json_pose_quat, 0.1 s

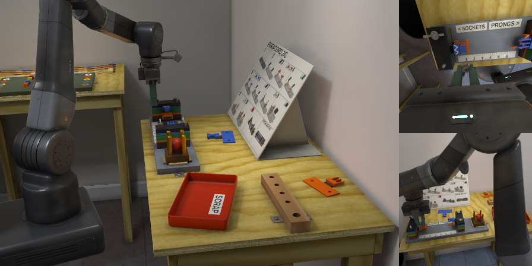R 442 261 924, 0 0 -100, -26 -97 0, 14. Base. Camera -15 -1214 1395, 36 86 -36, 92 -40 -2
{"arm": {"position": [0.442, 0.261, 0.924], "rotation": [0.000, 0.992, -0.130, 0.000], "gripper": 0.014}, "base": [0.000, 0.000, 0.000]}

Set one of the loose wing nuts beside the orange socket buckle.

{"arm": {"position": [0.441, 0.259, 0.888], "rotation": [0.001, 0.992, -0.130, -0.001], "gripper": 0.000}}
